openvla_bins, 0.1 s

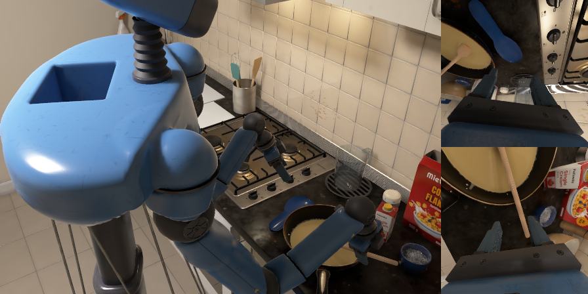R 429 301 1232, 34 63 70, 65 -69 31, 56. L 225 83 1508, 51 71 49, -4 -55 84, 70. Base. Camera 1066, -2 -84 -55

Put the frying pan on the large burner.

121 131 126 135 133 140 152 128 128 128 128 128 128 190 128 128 128
